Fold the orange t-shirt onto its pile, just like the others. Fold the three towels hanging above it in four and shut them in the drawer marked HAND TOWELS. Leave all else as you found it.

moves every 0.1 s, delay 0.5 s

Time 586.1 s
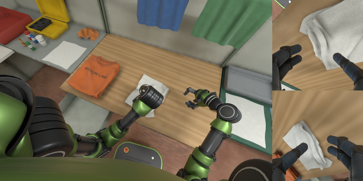C560 R577663323476588541535547419037t500472646i512527647m488526646e557658221 L522666322522597511458500591060t500539645i512461647m488462647e459658256 E515560

B501517470
B500510483
hold
hold
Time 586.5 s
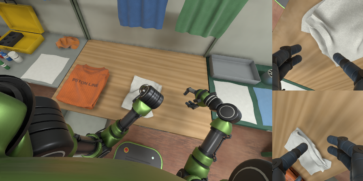C561 R578663323476588541535547419037t500472646i512527647m488526646e557658221 L522666322522597510458500591060t500539645i512461647m488462647e459658257 E515560

hold
hold
hold
hold
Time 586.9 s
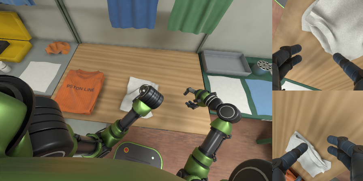C561 R578663323476588541535547419037t500472646i512527647m488526646e555658220 L522666321522597510458500591060t500539645i512461647m488462647e458658258 E515560

hold
hold
hold
E496500
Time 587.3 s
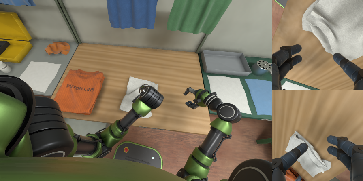C561 R577663323476588541535547419037t500472646i512527647m488526646e554658220 L522666322522597510458500591060t500539645i512461647m488462647e457658258 E515560

E484500
E471500
E470500
hold
hold
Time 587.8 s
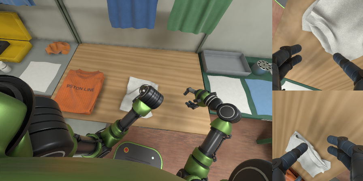C561 R577663323476588541535547419037t500472646i512527647m488526646e555658220 L522666321522597510458500591060t500539645i512461647m488462647e457658258 E515560

hold
hold
hold
hold
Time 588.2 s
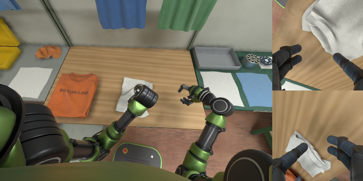C561 R568663330472588539543547423037t500472646i512527647m488526646e555658225 L513666323521597512450500586060t500539645i512461647m488462647e455658254 E510560

hold
R499499500500499499500
R499499500501498498500 L498499500
R498499501502497496500 L497499502
R497500502503495493500 L495500503499500501500i500501500
R496500503504493490500 L494500504
R495499504505491488500 L493499504
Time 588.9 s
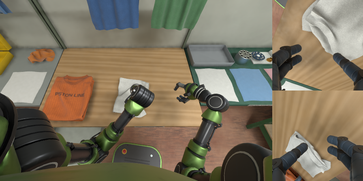C561 R565663332471588538545547424037t500472646i512527647m488526646e555658227 L510666323520597513447500585060t500539645i512461647m488462647e454658252 E508560

R494499505506490486500 L491499505
R494499506507488484500 L490499506t500499500m500501500
R493499507507487483500 L489499507i500501500
R493500507508487483500 L490499508
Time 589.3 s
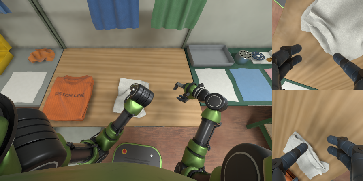C561 R565663333475589539551546428037t500472646i512527647m488526646e556658227 L509666324520597512447500585060t500539645i512461647m488462647e454658252 E508560

R493500507508487483500 L489499508
R493500506508487483500 L489500508t500499500m500501500
R493500506507487483500 L489500507500501501500
R493500506507486484500 L490500507
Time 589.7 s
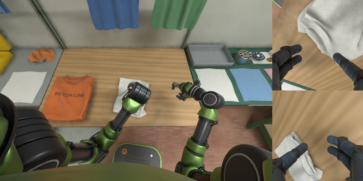C561 R563663335485589543568540439037t500472646i512527647m488526646e556658228 L506666326520597512447500585060t500539645i512462647m488462647e454658253 E508560

R493500507507486484500 L490499508
R494500507508486484500 L490499508
R493500507508486484500 L489499508i500501500
R493501506508486484500 L489499508
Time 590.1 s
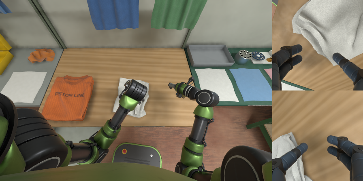C561 R561663338497587550584529455037t500472646i512527647m488526646e557658228 L502666329520597512447500585058t500538645i512462647m488463647e453658253 E508560

R492501506507486484500 L490499508500501500500
R493501506507486484500 L490499508t500499500
R493501507507485484500 L491500508499501501500i500501500m500501500
R493501507507485484500 L490499508
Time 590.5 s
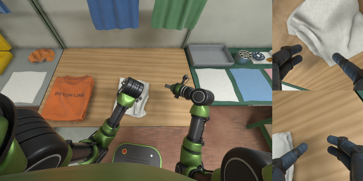C561 R559663341505582558595514472037t500472646i512527647m488526646e557658228 L499666332519598512448500585058t500538645i512462647m488463647e453658253 E508560

R493501507507485484500 L491499508500501501500
R493500506508485484500 L491499508
R492500506508485485500 L491500508i500501500m500501500
R492501506507485485500 L491500508500501500500
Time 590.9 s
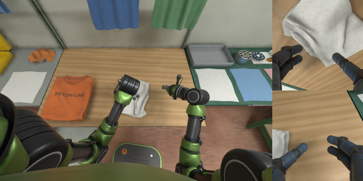C561 R557663343509575565599499487037t500472646i512527647m488526646e558658228 L496666335519598511448500586057t500538645i512463647m488463647e453658254 E508560

R492501506507485485500 L492500508500502501500
R493501506507485485500 L493499509500502501500t500499500
R492501506507485485500 L493499509500502501500t500496499i500503499m500503499
R493501506507485485500 L493499508501502500500t500499500i500501500m500501500
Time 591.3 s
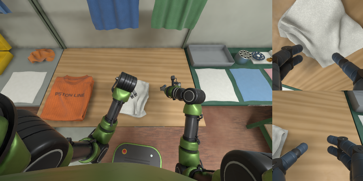C561 R554664346511566574597477507037t500472646i512527647m488526646e558658228 L492666339518598510449500586056t500537646i512464647m488463647e454658255 E508560

R492501507507484485500 L494499508501502500500
R492501507507484485500 L495499508500503500500m500501500
R491501507507484485500 L495499509500503501500i500501500m500501500
R492501506507484485500 L495500509500503501500i500501500
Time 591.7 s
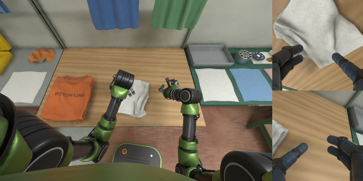C561 R551664349507557582588458522037t500472646i512527647m488526646e558658228 L489666342518598510451500587055t500537645i512464647m488464647e454658257 E508560

R492501506506484485500 L496500508
R492501506506484485500 L497499508501503501500t500499500
R491501507506484486500 L497499508501503501500i500501500
R491502507507484486500 L497500508500503501500
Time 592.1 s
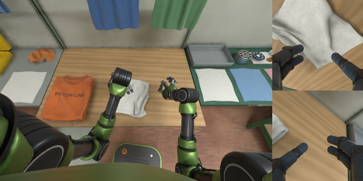C561 R549664352502550587575442532037t500472646i512527647m488526646e558658229 L488666345518598510453500588053t500536645i512465647m488465647e454658258 E508560

R492502507507484486500 L497500508500503500500
R492501506506484485500 L498500509500504500500t500499500m500501500
R492501506506484485500 L497501509500504501500
R491501506506484486500i500501500m500501500 L497501508500503501500
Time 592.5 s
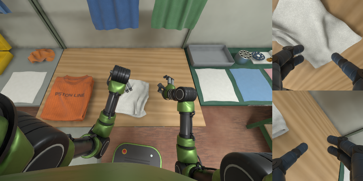C561 R546665354493543590556427540037t500472646i512527647m488526646e558658230 L486666348517598509456499590053t500536645i512466647m488466647e455657260 E508560

R491502507506483486500 L498501508500503501500i500501500
R492501507506483486500 L498501508500503501500
R492501506506483486500 L498502508500504501500
R492501506506484486500 L497502508500504500500t500499500
